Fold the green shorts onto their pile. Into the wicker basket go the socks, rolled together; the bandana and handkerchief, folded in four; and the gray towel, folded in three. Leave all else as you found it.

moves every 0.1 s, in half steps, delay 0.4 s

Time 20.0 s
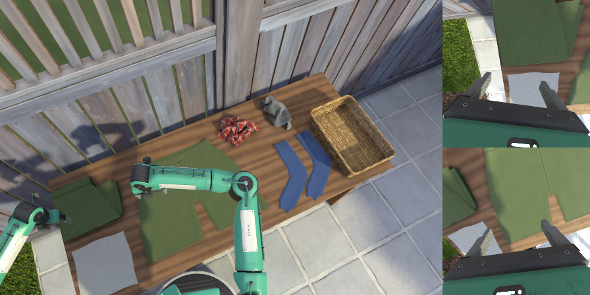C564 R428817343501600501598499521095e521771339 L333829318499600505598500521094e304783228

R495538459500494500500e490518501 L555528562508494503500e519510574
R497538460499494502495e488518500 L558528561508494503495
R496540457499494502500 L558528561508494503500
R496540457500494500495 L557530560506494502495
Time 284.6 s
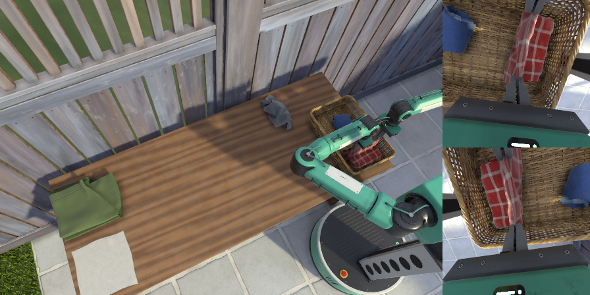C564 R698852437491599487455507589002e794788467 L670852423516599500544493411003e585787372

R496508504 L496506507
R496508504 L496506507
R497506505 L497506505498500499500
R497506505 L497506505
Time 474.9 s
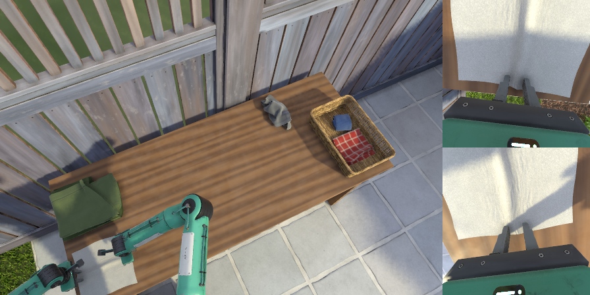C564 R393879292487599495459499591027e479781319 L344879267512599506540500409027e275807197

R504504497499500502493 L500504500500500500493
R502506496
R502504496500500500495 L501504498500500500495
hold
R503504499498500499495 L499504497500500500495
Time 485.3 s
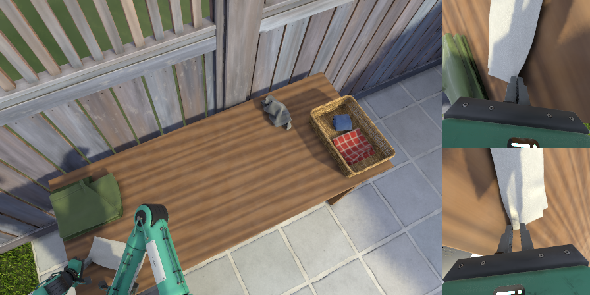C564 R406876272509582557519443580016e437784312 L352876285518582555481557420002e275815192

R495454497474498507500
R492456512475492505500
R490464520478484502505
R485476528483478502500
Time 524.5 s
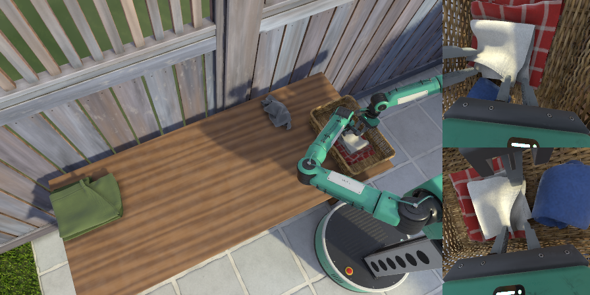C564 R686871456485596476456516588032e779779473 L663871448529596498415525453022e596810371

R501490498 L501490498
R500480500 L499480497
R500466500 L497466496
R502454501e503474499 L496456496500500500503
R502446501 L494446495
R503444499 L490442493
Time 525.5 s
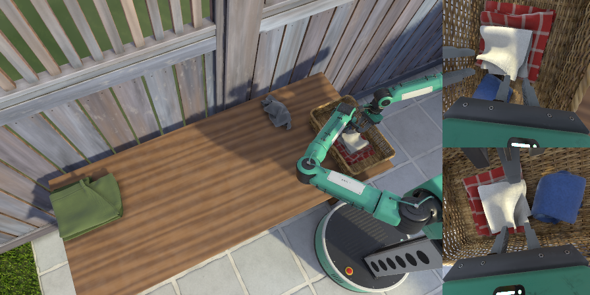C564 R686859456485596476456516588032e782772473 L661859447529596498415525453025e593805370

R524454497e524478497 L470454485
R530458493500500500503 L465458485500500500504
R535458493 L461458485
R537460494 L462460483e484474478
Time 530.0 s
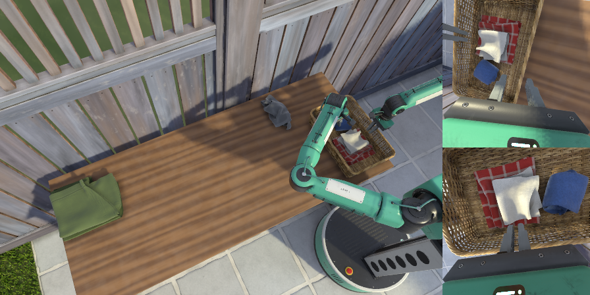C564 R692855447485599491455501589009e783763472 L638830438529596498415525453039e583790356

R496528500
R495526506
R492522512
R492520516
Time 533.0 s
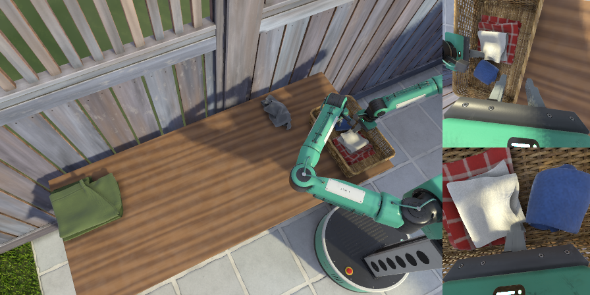C564 R684875459485599493455500589000e774776473 L638830438529596498415525453039e582790355

hold
R503498499
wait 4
R501490498
R501478498
R501462498499500502500
R503450499497498501510
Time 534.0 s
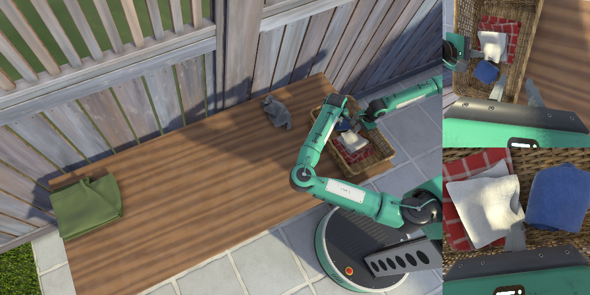C564 R684876459485599493455500590000e774777473 L638830438529596498415525453039e583790356

R504440497498498499506
R507438495e514466498
R512438495500500500508e517462497
R515438492500500500513
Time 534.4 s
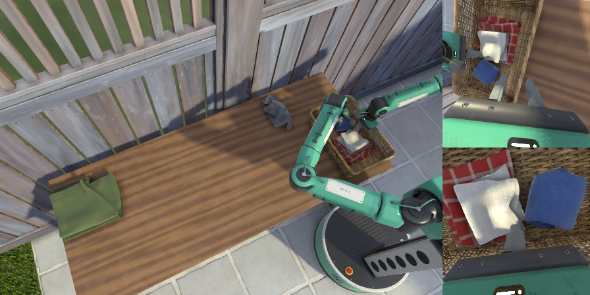C564 R684869459484598492455500589010e776773473 L638830438529596498415525453039e582790355

R518438491
R519440489500500500507
R520438492
R518438491500500500506e523468494
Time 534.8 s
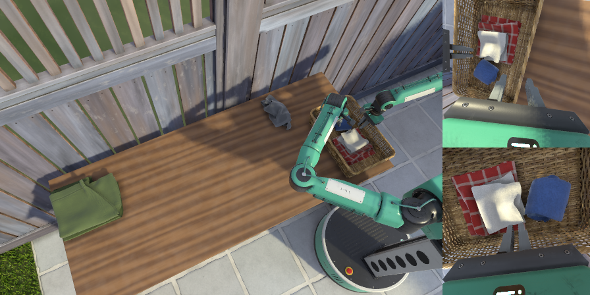C564 R686856458484598492455500589015e780765472 L638830438529596498415525453039e583790355

R518442491e522468493
R518448491e517474493
R513460491
R509472496
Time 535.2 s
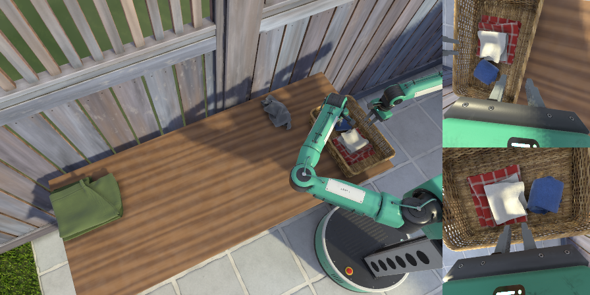C564 R689845456484598492455500589028e785761471 L638830438529596498415525453039e583790355

R505486498
R503494499500500500503
hold
hold
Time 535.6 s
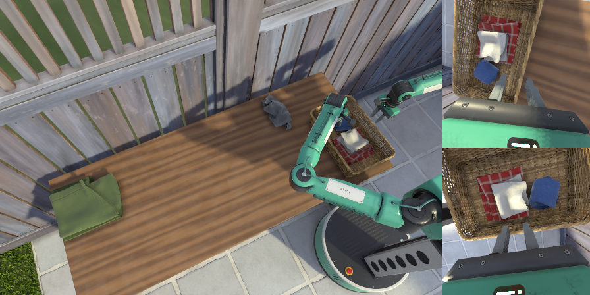C564 R692834455484598492455500589028e790754470 L639830438529596498415525453039e583790356

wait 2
B501502500
B503510500
R499500497 B506520500
B509531500
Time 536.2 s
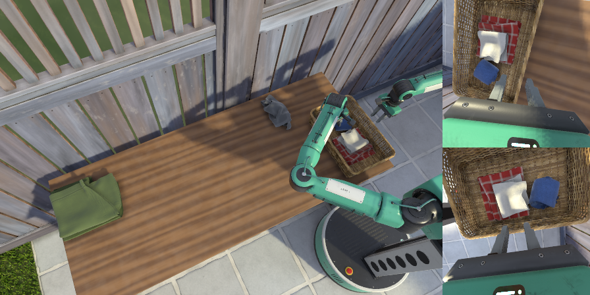C564 R692834455484598492455500589031e790754470 L639830438529596498415525453039e583790356

B511541500
B514550500
B516556499
B518561500
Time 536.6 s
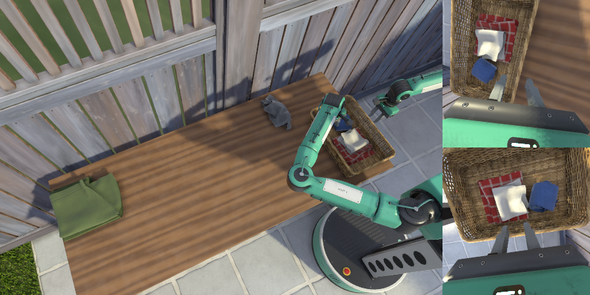C564 R685834454484598492455500589031e783754468 L632830437528596498415524453039e575790354

B518564500
B519566500
B519566500
B518563500
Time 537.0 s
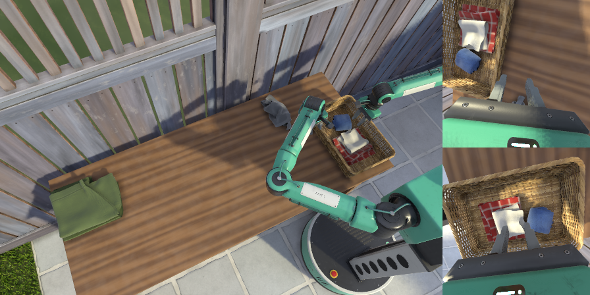C564 R661834449484598492455500589031e759754464 L608830432529596498415524453039e552790350

B517559500
B515552500
B513545500
B510537500
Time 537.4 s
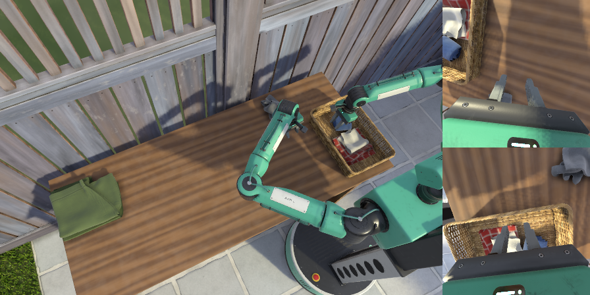C564 R632834443484598492455500589031e731754458 L579830426529596498415525453039e523790344

B508527500
B505516500
hold
hold
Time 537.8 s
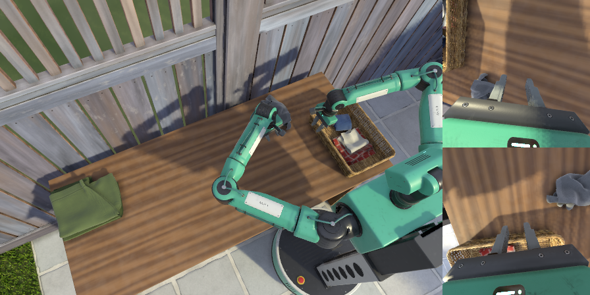C564 R614834440485598492455500589031e715754455 L561830423529596498415525453039e507790341

hold
hold
hold
hold
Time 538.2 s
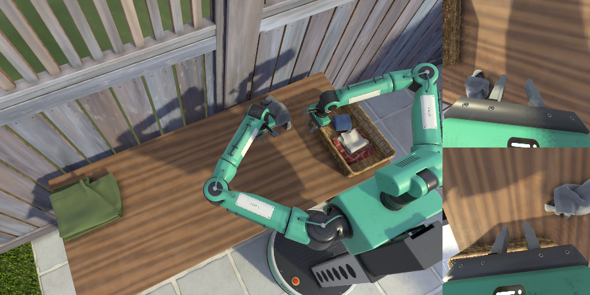C564 R608834439484598492455500589031e707754454 L555830422529596498415525453039e499790340

hold
hold
R502500501500506500500 L502496496499498497500
R500500504497512501500 L499496493500496496500
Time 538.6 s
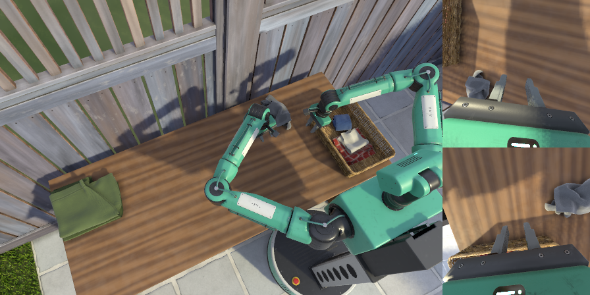C564 R608834439484598492455500589031e707754454 L555830422529596498415525453039e499790340

R498502508494520499500 L496494489497492492500
R498502513491528500500 L496492485496488489500
R498504517491532500500 L495490484495486488500
R498504517491534500500 L496490482496486487500
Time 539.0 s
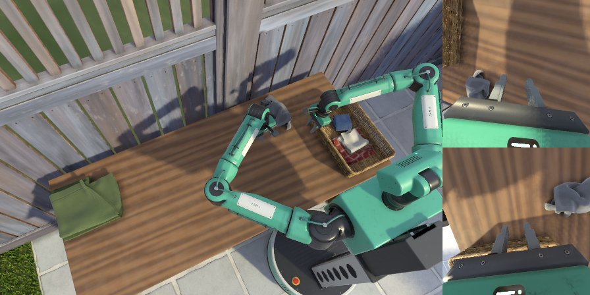C564 R608834439484598492458501591031e707754454 L555830422530595498416525452039e499790340

R498504517491536500500e502504501 L495488484496486487500
R498504517491536500500e500502500 L493490483496484487500
R498504517491536500500e497504501 L496490482496484487500
R498504517489536499503e499508502 L496490482496486487500
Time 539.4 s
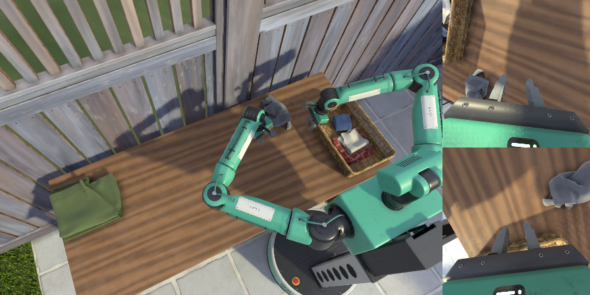C564 R608835442482598489477507597031e708756454 L554828419537593498423530444039e497791336

R497504519489536499500e499508502 L495488484496486485500
R497504519491536500500e499508502 L495488484496486485500
R497504519491536500500e499506502 L494490481496486487500
R498504517491534500500e499506502 L493490483496484487500
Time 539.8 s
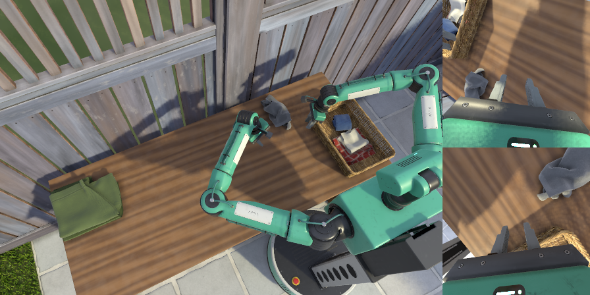C564 R607836446479597488503513599031e708756454 L552827416547588500433536435039e495792330

R496504516491534500500e499506502 L495488484496484487500
R498504517491536500500e499506502 L495488484496486487500
R497506519491536500500e499506502 L495490484496486487500
R497506519491536500500e499506502 L495490484496486487500
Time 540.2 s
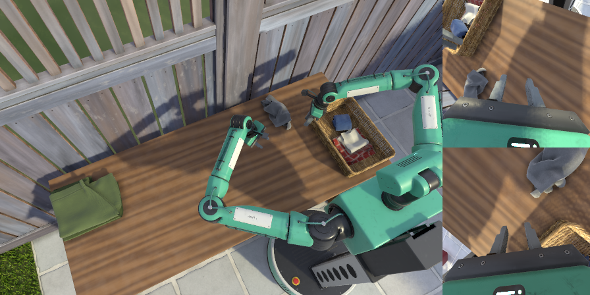C564 R606838451476596486529521593034e709757454 L550825412556583503444540427039e494793323

R498504517489536499500e497504501 L495488484496486487500
R498502517488536501503e497504501 L494488486496484487500
R497504519491534500500 L495488484496486487500
R497504519491534500500 L495488484496486485500
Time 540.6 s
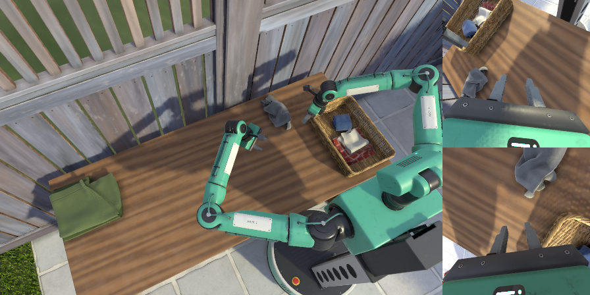C564 R605839455472595487552526581034e709757455 L549823409563577507457543421039e493794316

R497504519491536500500 L495488484496486485500
R499504520491536500500 L492488485496484487500
R500504518491536500500 L492488485496484487500
R498506517491534500500e491498500 L495488484496486487500
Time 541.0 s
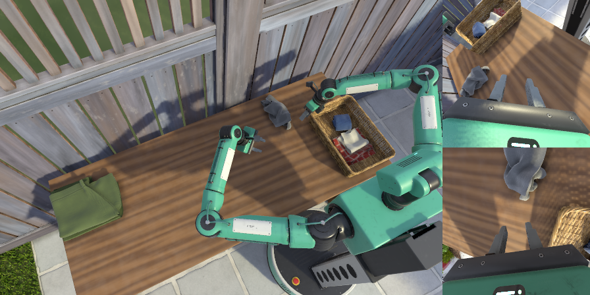C564 R604840459469594487571532563037e710758455 L547820406570571512470544415039e492794310

R497506519491532500500e491498500 L495490484496484485500
R496506516493526501500e493502501 L496490485495482484500
R496510512496518500500 L496488485494480481500
R495514511498510499500 L499488484493478479500
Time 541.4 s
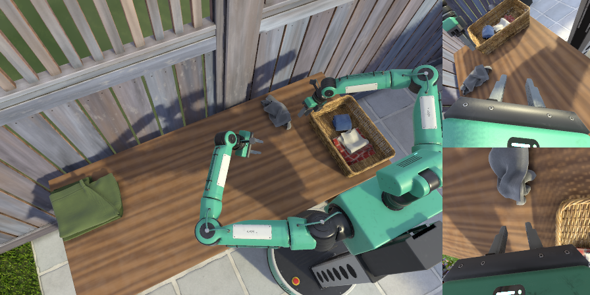C564 R603842463465593490586536536037e709757455 L545818403576563519486543411039e492794300

R495516509 L499490484494476477500
R495516506 L499492484492474476500
R495516506 L499490484492474476500
R494514508 L499490484493474474500
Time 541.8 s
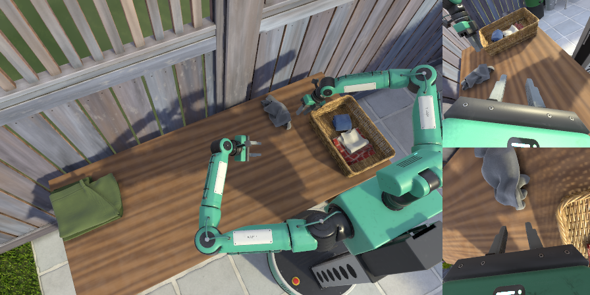C564 R602844467464593491590537522037e707758455 L544816400580553528506540408039e492794291

R494516508 L497490483493474474500
R495516506 L497490483492474476497
R494516508 L499490484492472476497
R494516508 L499490484492474476500
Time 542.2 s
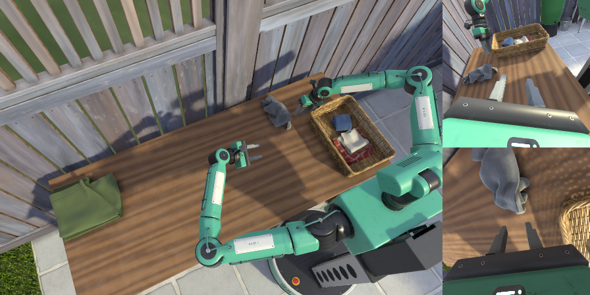C564 R600848469464593491590537522037e705761455 L543815397582540541530532410039e493792281

R495516506 L498490486494476477500
R496514507 L496492487493476479500
R497510505e492510503 L498494490495482484500e508494475
R499506502e491504500 L504494493498490490500e508506488
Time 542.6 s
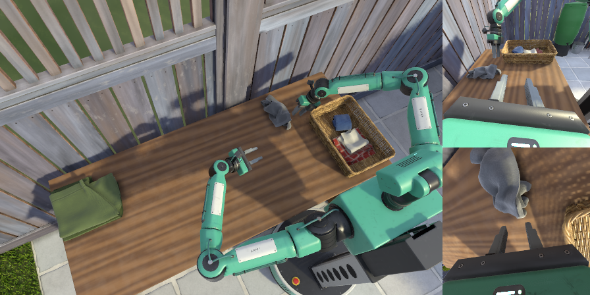C564 R598851470464593491590537522037e702764456 L542813393579528555552519416036e496788270

Re493502501 L503498495499494493500e504516493
R502502501 L500496496498496495500
R502502501e497506501 L501498494497496496500e504516493
R500502500e495506502 L502496496499496497500e502516492
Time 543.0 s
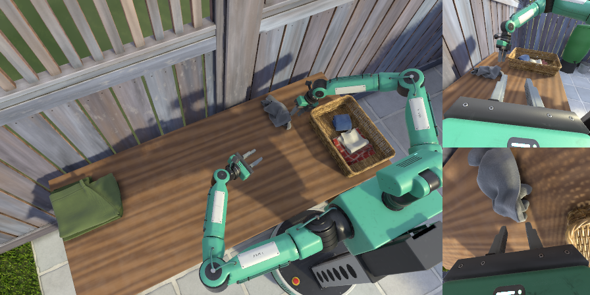C564 R597854471464593491590537522037e701766456 L541812391574520564564509424036e498785264

R500502500e495506502 L503500495500494496500e505522491
R500502500e495506502 L503496495500494496500e505522491
R502502501e496506500 L501498494498494495500e507520490
R502502501e496506500 L499496493498494495500e507518490
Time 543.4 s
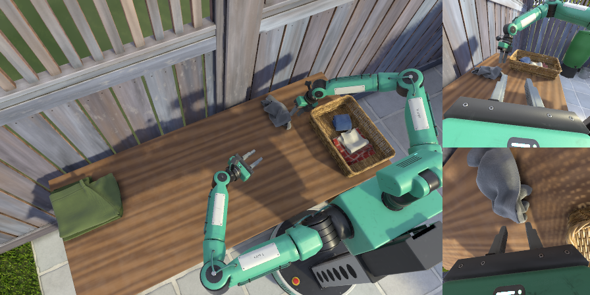C564 R597855472464593491590537522037e700766456 L540812391573519566566506425036e499787262

R501502503e495506502 L500496491497492492500e506514488
R499502502e493506501 L500496491498494495500e506510488
L502496492499496497500e505506491
hold
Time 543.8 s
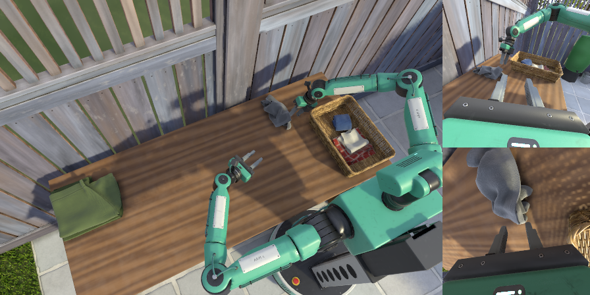C564 R596856472464593491590537523037e700766456 L540812390571517569569503428036e500789260

hold
hold
hold
hold
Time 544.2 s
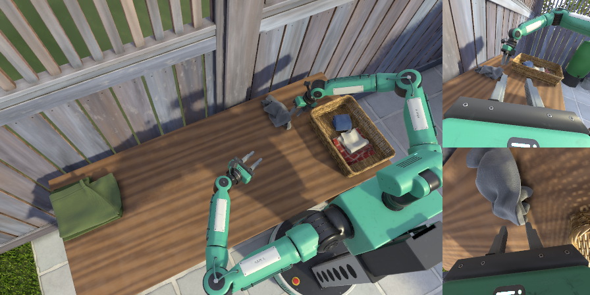C564 R596856472464593491590537523037e699767457 L540812389568515571572500431036e501791258

L503496495
hold
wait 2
R501502498
R499508497499500502500
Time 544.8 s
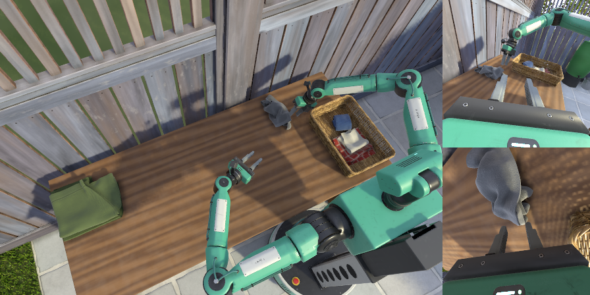C564 R596856472464593491590537523037e699767456 L540811389568515571572500431036e501792257

R496518496
R494524495
R493528492
R493530492
R492530494
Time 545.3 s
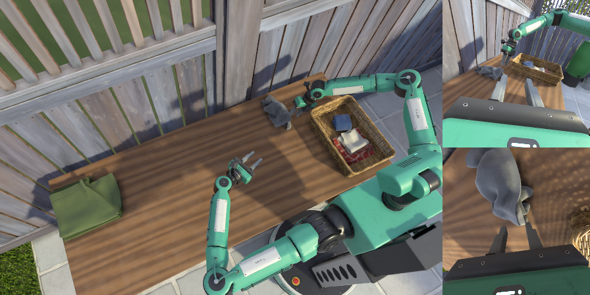C564 R595857472464593491590537522037e699769457 L540811389568515571572500431036e501792257

R492528494e480514499
R496518496
R497510496
R501504498
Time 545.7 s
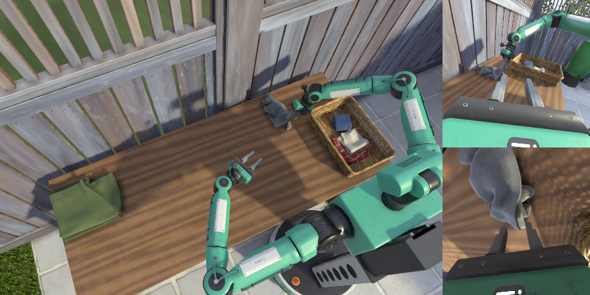C564 R593864471464593491590537522037e695773457 L540811389568515571572500431036e501792257

hold
hold
hold
R503498499499500502487
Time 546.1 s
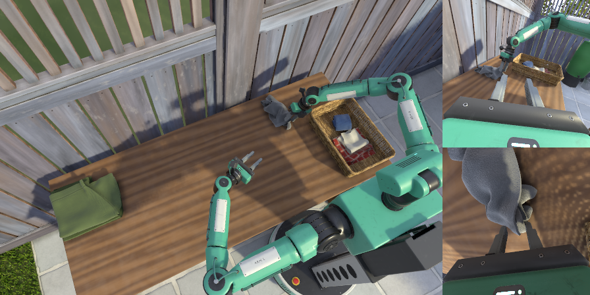C564 R592868470464593491590537522037e693773457 L540811389568515571572500431036e501792257

hold
hold
hold
R501498498500500500490
R501498498500500500490
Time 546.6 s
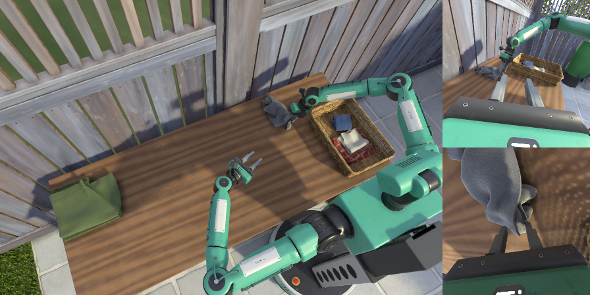C564 R592868470463593491590538522029e694774457 L540811389568515571572500431036e501792257

R503498499500500500493
R503498499500500500493
hold
hold
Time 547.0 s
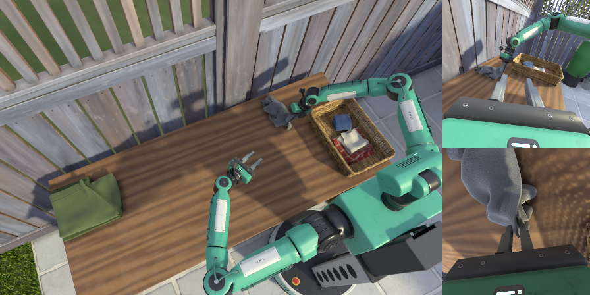C564 R592868470463592490590538522014e694774457 L540811389568515571572500431036e501792257

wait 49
R503496499
hold
R503496499
R503496499
hold
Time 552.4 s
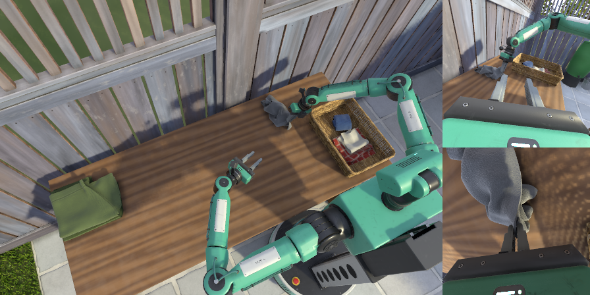C564 R592868470463593490590538522006e694774457 L540811389568515571572500431036e501792257

R503496499
hold
hold
hold
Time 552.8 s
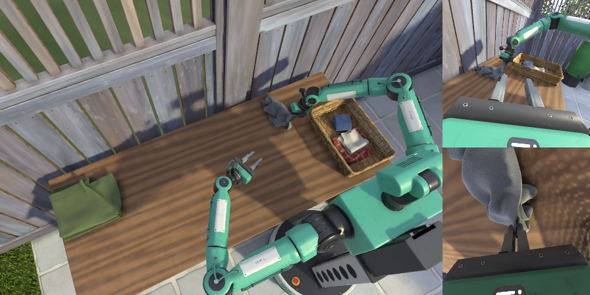C564 R592868470463593490590538522006e694774457 L540811389568515571572500431036e501792257

R503498499502500501507
R503500499
R503502499
hold
R501500498
R501500498500500500494
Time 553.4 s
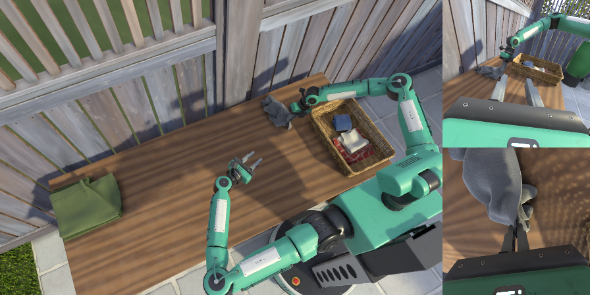C564 R592867470463592491590538522013e694774457 L540811389568515571572500431036e501792257

R503500499500500500494
hold
R503498499
hold
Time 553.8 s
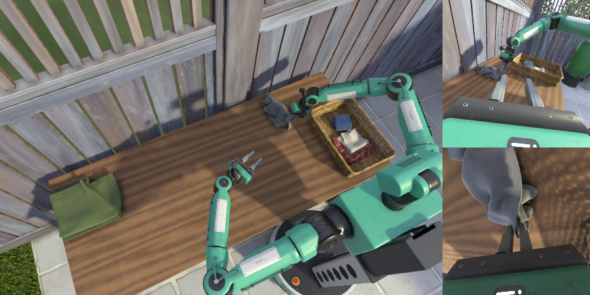C564 R592868470463592491590538523012e694774457 L540811389568515571572500431036e501792257

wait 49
R502488501500500500497
R501478503
R500462504
R499450506
R497440510e499470497
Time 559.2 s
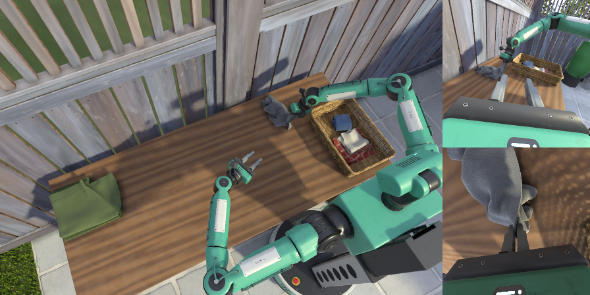C564 R592868470463593491590538523004e694774457 L540811389568515571572500431036e501792257

R497438510
R495434509
R497436510
R495436509501500498500
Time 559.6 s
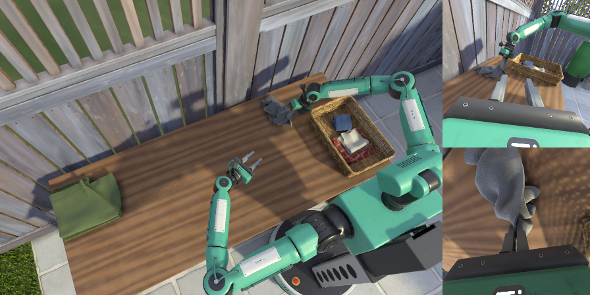C564 R591858472463593491590538523004e695769457 L540811389568515571572500431036e501792257

R495438506504498497500e492470494
R494436504508494497500e491462491
R495436502512492499500e494460490
R496436500512492499500e494462490
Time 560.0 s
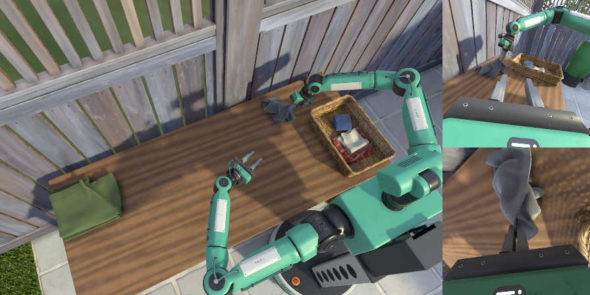C564 R590846474464593491590538522004e696764456 L540811389568515571572500431036e501792257

R496434500513490497500
R494434499513490497500
R493438501514490498500
R494438499514490498500
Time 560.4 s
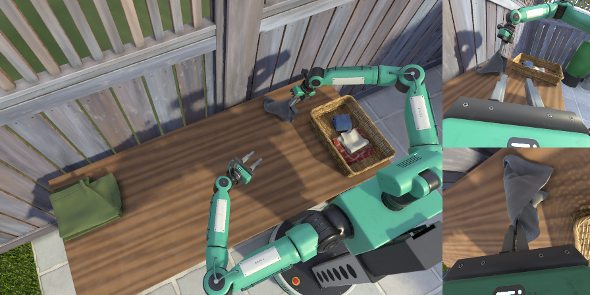C564 R588831475465594496589534529004e695754454 L540811389568515571572500431036e501792257

R494436499513490497500e488462485
R495436493513492497500
R495438488513492497500
R497440480510492498500
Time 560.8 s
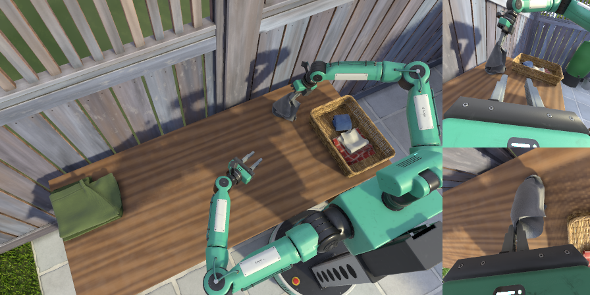C564 R586818475467594503588529539004e694747451 L540811389568515571572500431036e501792257

R498440477510492498500
R497442474510492498500e494464481
R496440473510492498500
R497442471510492498500
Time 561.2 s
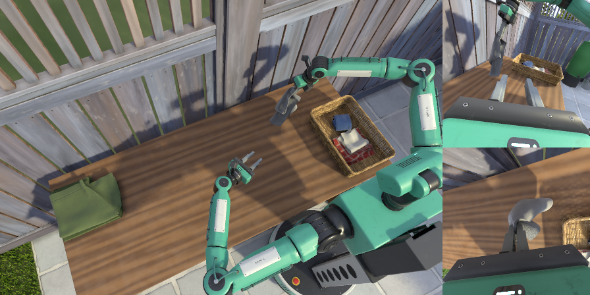C564 R585807473469595508586524545004e693741449 L540811389568515571572500431036e501792257

R498442472510492498500
R497442474510492498500
R497440474511492496500e491466478
R498440472511494496500e490462475
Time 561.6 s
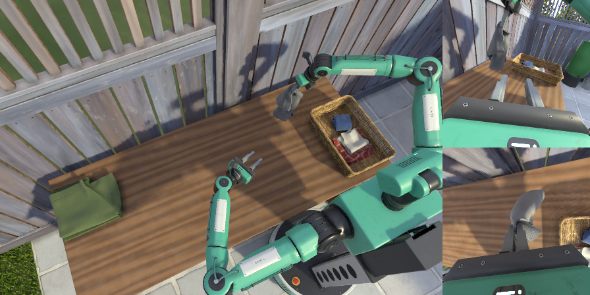C564 R583793467469594514583519552004e693731444 L540811389568515571572500431036e501792257

R497442471510494498500e492466476
R497444470509494500500
R498444468507494499500
R500448464
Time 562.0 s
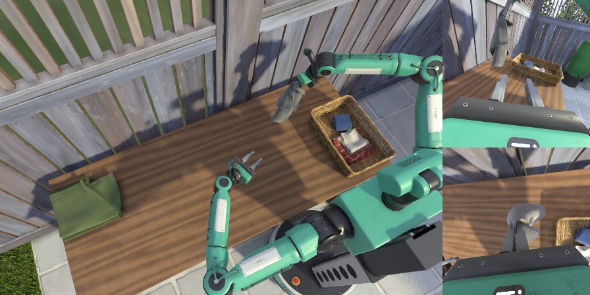C564 R582782462470594519581514557004e692726441 L540811389568515571572500431036e501792257

R500450460503498499500
R502452456e496474478
R502452456e497474476
R502450456e494476477
